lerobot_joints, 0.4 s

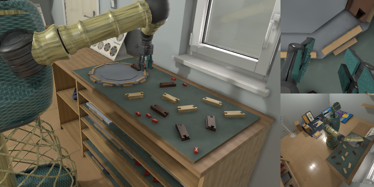R joints 111 17 58 90 -68 -65 -35, 785 38 86, 0 0 -100, 99 14 0, 54. Torso joints 613. Base. Camera -25 -1106 625, 50 73 -46, 84 -54 5
{"j1.pos": 110.9, "j2.pos": 16.7, "j3.pos": 57.8, "j4.pos": 90.0, "j5.pos": -68.1, "j6.pos": -65.5, "j7.pos": -35.1, "grip.pos": 49, "t1.pos": 612.5, "forward.pos": 0.0, "left.pos": 0.0, "turn_left.pos": 0.0}

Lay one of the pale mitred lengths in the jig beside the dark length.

{"j1.pos": 113.2, "j2.pos": 26.8, "j3.pos": 55.1, "j4.pos": 97.2, "j5.pos": -70.6, "j6.pos": -65.0, "j7.pos": -39.5, "grip.pos": 49, "t1.pos": 611.7, "forward.pos": 0.0, "left.pos": 0.0, "turn_left.pos": 0.0}
